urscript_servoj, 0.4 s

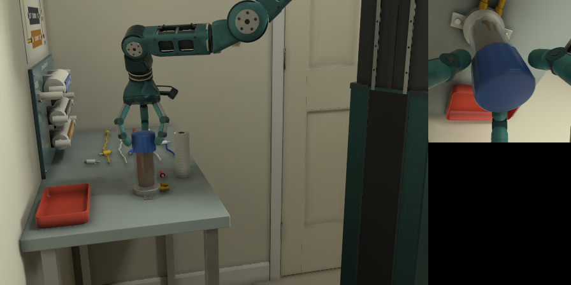R joints 43 38 50 -24 -84 -99, 443 -347 139, 14 22 -96, 52 81 26, 66, tips 0 -41 152, 36 21 152, -36 21 152. Torso joints 834. Base. Camera 977 670 440, -57 -77 -27, -80 60 -2
servoj([0.7488, 0.6706, 0.8713, -0.4266, -1.4657, -1.7228])
rq_move(141)
set_thumb([0.000, -0.041, 0.152])
set_index([0.036, 0.021, 0.152])
set_middle([-0.036, 0.021, 0.152])
set_torso([0.834])
set_base([0.000, 0.000, 0.0000])

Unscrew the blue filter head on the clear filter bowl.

servoj([0.7506, 0.7070, 0.8029, -0.3434, -1.7780, -0.9282])
rq_move(138)
set_thumb([0.000, -0.042, 0.152])
set_base([0.000, 0.000, 0.0001])
